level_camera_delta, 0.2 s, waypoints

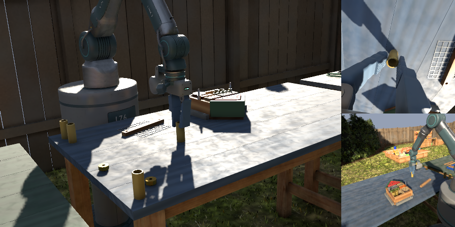R 3 370 1175, 0 100 0, -55 0 84, 27. Base. Camera 1191, -1 28 96, 100 5 0

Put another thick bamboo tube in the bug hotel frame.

R501452504500500500473 B500500500
